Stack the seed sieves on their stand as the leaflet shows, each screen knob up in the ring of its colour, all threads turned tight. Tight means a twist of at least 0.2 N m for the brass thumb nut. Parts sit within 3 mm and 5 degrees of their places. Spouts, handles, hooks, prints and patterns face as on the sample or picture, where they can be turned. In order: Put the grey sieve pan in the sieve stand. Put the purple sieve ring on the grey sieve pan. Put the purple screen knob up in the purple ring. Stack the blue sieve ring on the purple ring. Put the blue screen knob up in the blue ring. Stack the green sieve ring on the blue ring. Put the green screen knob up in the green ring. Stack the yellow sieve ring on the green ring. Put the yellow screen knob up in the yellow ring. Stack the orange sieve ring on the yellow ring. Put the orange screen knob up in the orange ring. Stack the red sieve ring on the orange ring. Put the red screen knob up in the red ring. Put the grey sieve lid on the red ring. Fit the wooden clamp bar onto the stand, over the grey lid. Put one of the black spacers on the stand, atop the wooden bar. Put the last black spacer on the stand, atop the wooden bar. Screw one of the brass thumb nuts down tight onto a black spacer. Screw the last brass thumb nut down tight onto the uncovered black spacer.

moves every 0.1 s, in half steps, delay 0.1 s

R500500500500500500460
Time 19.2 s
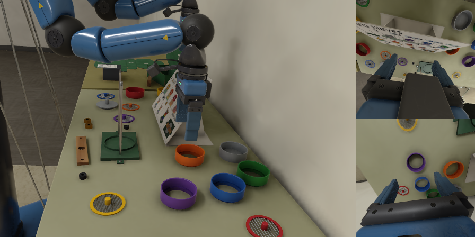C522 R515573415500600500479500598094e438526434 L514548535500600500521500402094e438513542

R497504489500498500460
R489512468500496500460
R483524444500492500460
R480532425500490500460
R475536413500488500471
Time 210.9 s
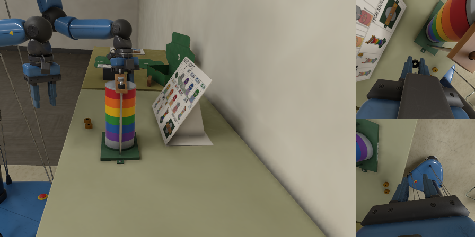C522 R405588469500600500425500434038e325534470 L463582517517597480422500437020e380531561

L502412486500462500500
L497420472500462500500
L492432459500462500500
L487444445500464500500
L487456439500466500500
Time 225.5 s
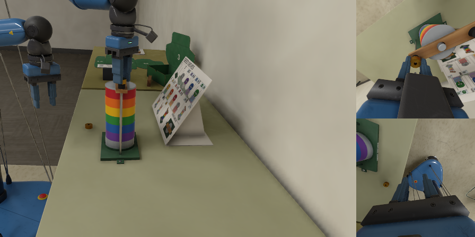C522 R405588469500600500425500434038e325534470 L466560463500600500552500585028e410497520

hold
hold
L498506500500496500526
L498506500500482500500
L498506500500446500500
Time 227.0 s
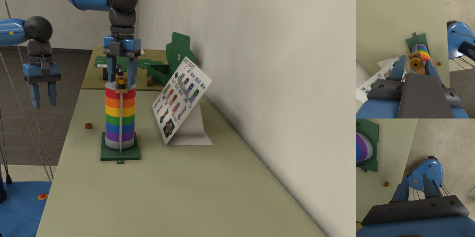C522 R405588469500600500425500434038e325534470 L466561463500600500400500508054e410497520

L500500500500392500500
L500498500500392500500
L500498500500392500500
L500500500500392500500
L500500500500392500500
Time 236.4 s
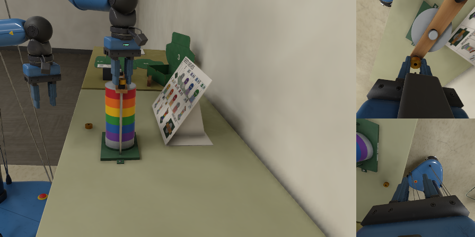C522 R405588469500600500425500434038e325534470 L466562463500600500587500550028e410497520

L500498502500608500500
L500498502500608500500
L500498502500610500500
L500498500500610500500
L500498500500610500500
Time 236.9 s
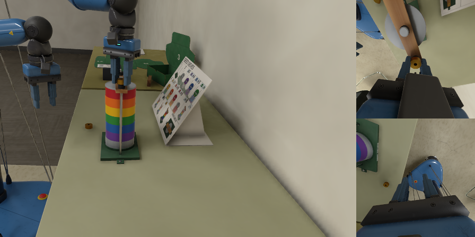C522 R405588469500600500425500434038e325534470 L466562463500600500587500451028e410497520

L502498500500608500500
L502498500500608500500
L502498500500610500500
L502498500500610500500
L502498500500610500500
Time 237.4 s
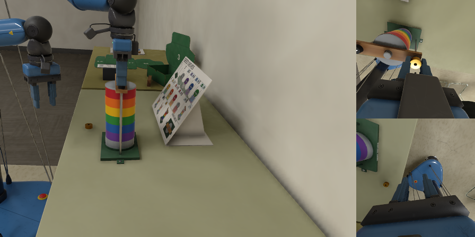C522 R405588469500600500425500434038e325534470 L466562463500600500502500400028e410497520

L502498499500610500500
L502498499500608500500
L502498499500608500500
L502498499500610500500
L500498498500610500500
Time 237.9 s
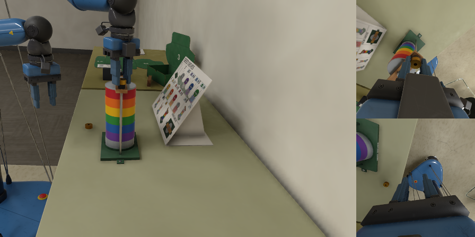C522 R405588469500600500425500434038e325534470 L466562464500600500410500457028e410497520

L500498498500610500500
L500498498500608500500
L500498498500608500500
L500498498500610500500
L499498498500610500500
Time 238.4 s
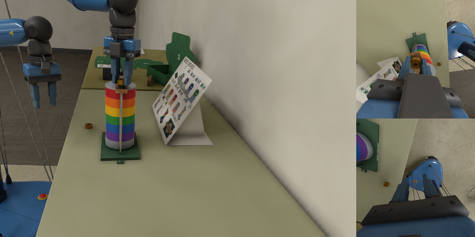C522 R405588469500600500425500434038e325534470 L466562464500600500412500548028e410497520

L499498498500610500500
L499498498500610500500
L499498498500608500500
L499496498500608500500
L498496500500610500500
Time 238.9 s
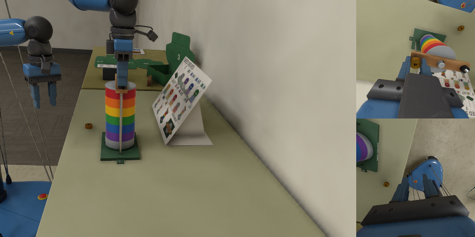C522 R405588469500600500425500434038e325534470 L466562463500600500497500600028e410497520

L498496500500602500500
L498496500500564500500
hold
hold
hold
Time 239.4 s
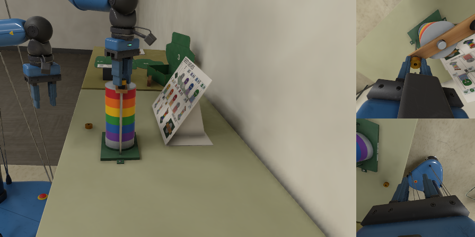C522 R405588469500600500425500434038e325534470 L466562463500600500554500584028e410497520

L498496500500494500526
L498496500500482500500
L498496500500446500500
L498496500500410500500
L498498500500396500500
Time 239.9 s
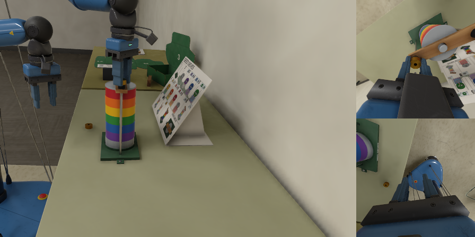C522 R405588469500600500425500434038e325534470 L466561463500600500517500599045e410497520

L500502502502392500500
L500502502502392500500
L500500500500392500500
L500500502500392500500
L500498502500392500500
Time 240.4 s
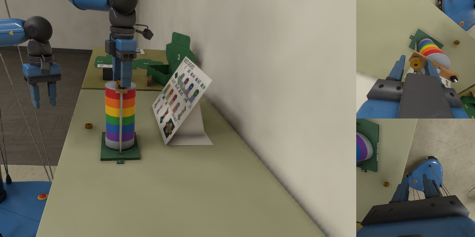C522 R405588469500600500425500434038e325534470 L466562463500600500431500573054e410497520

L500498502500392500500
L498500500500392500500
L500500500500392500500
L500500500500392500500
L500500500500392500500
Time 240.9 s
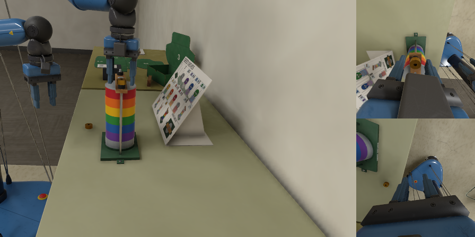C522 R405588469500600500425500434038e325534470 L466562463500600500402500478054e410497520

L500500500500392500500
L500498500500392500500
L500498500500392500500
L498500500500392500500
L498500500500392500500
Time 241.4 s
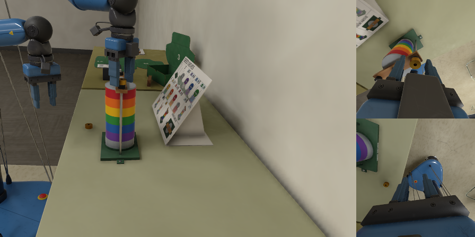C522 R405588469500600500425500434038e325534470 L466562463500600500469500405054e410497520

L500500500500392500500
L500498500500392500500
L500498502500392500500
L500500502500390500500
L500500500500392500500
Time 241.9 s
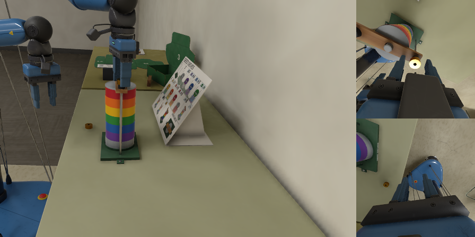C522 R405588469500600500425500434038e325534470 L466562463500600500566500425054e410497520

L500498500500392500500
L500500500500392500500
L500500500500392500460
L500498500500392498460
L500500500500400498460
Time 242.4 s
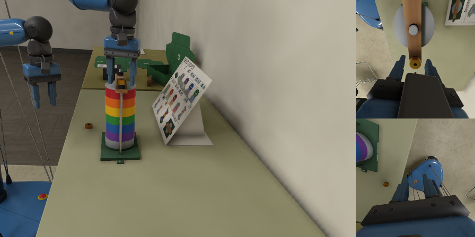C522 R405588469500600500425500434038e325534470 L466562463500600500596500528053e410496520

L498500500500438500460
L500498500500478500462
L500498500
hold
hold
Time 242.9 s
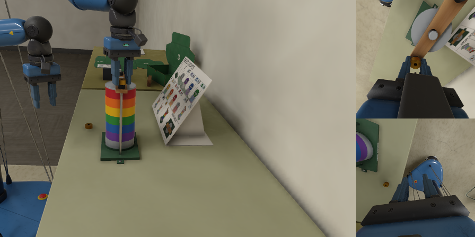C522 R405588469500600500425500434038e325534470 L466562463500600500584500554028e410497519

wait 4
L500496500
hold
hold
L500496500500546500500
L500496500500592500500
L500496500500608500500
L500496500500608500500
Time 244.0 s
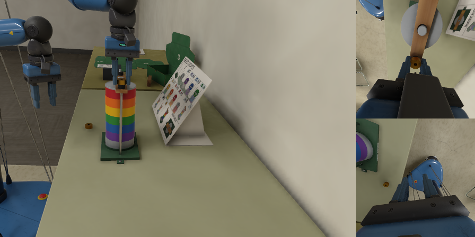C522 R405588469500600500425500434038e325534470 L466562463500600500600500502028e410497520

L500496500500610500500
L500496500500610500500
L500496500500610500500
L500496500500608500500
L500496500500608500500
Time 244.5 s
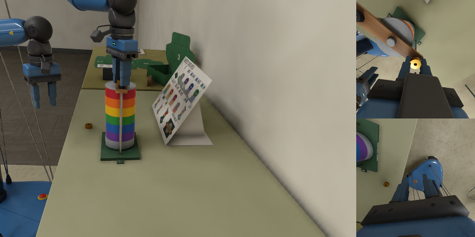C522 R405588469500600500425500434038e325534470 L466562463500600500552500414028e409497520

L500496500500610500500
L502496500500610500500
L502496500500608500500
L502496499502608500500
L500496498502610500500
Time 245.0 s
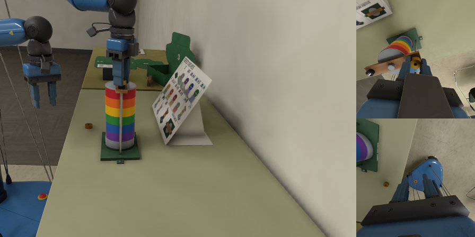C522 R405588469500600500425500434038e325534470 L466562463500600500452500412028e410497520

L500496498500610500500
L500496498500610500500
L500496498502610500500
L500496498500608500500
L500496498500608500500
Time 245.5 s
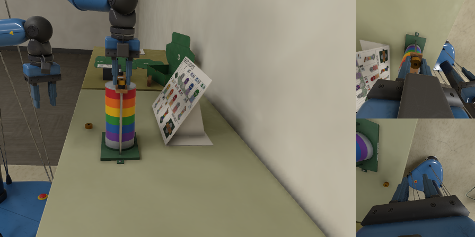C522 R405588469500600500425500434038e325534470 L466562464500600500400500497028e410497520

L500494498500610500500
L500494498500610500500
L499494498500610500500
L499494498500608500500
L499494498500608500500
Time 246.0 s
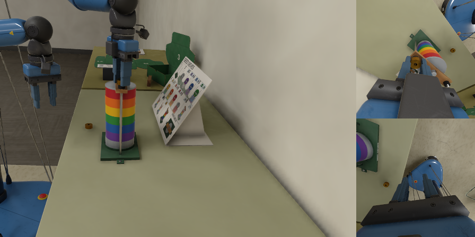C522 R405588469500600500425500434038e325534470 L466562463500600500447500585028e410497520

L499494498500610500500
L498494500500610500500
L498494500500610500500
L498494500500602500500
L498494500500562500500
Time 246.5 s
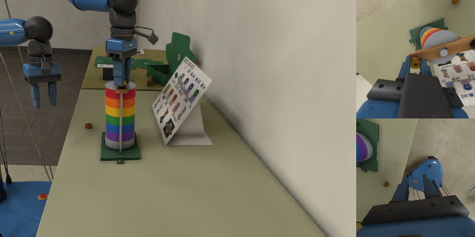C522 R405588469500600500425500434038e325534470 L466562463500600500545500589028e410497520

L498494500500522500500
hold
hold
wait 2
L498494500500494500526
L498494500500482500500
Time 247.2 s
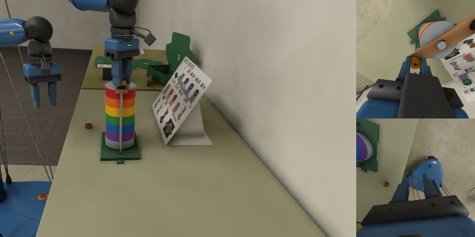C522 R405588469500600500425500434038e325534470 L466562463500600500553500585028e410497520

L498494500500448500500
L498494500500414500500
L498496501500400500500
L497502503500396500500
L500502502500396500500
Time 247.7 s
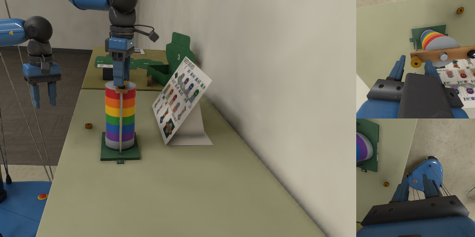C522 R405588469500600500425500434038e325534470 L466561463500600500489500599054e410497520

L502502500500398500500
L500500500500396500500
L498500501500396500500
L498500501500396500500
L500500500500396500500
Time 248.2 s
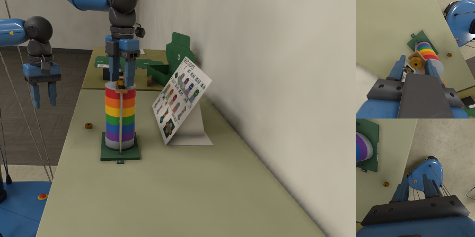C522 R405588469500600500425500434038e325534470 L466562463500600500411500545054e409497520

L500498500500396500500
L500498500500396500500
L500500500500398500500
L500500500500398500500
L500500500500396500500
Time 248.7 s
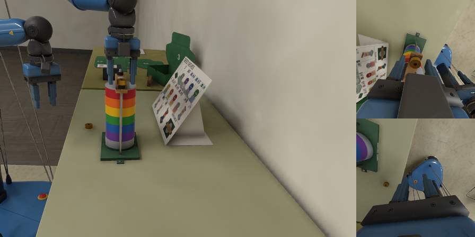C522 R405588469500600500425500434038e325534470 L466562463500600500413500451054e410497520

L500498500500396500500
L500498500498396500500
L500500502498396500500
L500500502500398500500
L500500500500398500500
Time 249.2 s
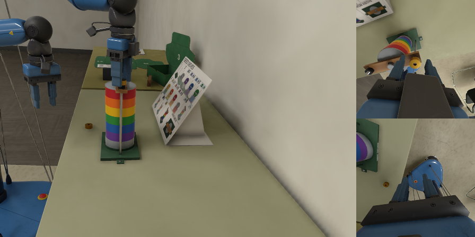C522 R405588469500600500425500434038e325534470 L466562463500600500494500400054e410497520

L498500500500396500500
L498500500500396500500
L500498500500398500500
L500498500500396500500
L500500500500396500500
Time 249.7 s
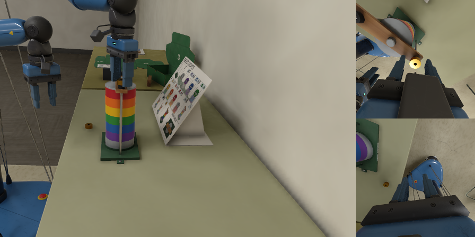C522 R405588469500600500425500434038e325534470 L466562463500600500580500440054e410497519

L500500500498398500460
L500498500498398500460
L500500502500404500460
L500500500500440500500
L500500500500478500461
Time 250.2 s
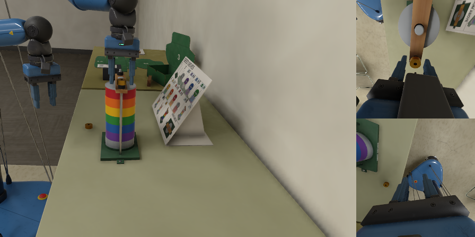C522 R405588469500600500425500434038e325534470 L466562463500600500596500527032e410497520

L500498500
hold
hold
hold
hold
L500498500500546500500
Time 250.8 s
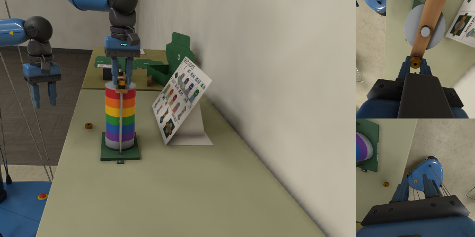C522 R405588469500600500425500434038e325534470 L466562463500600500595500532028e410497520

L500498500500590500500
L500498500500602500500
L500498500500604500500
L500498500500604500500
L500498500500604500500
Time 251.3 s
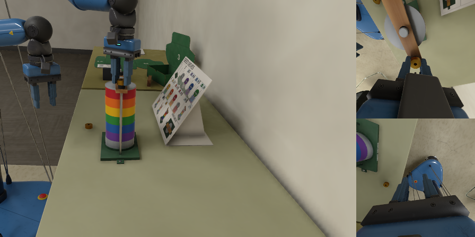C522 R405588469500600500425500434038e325534470 L466562463500600500587500451028e410497520

L500498500500604500500
L500498500500606500500
L500498500500606500500
L500498500500604500500
L500498500500604500500
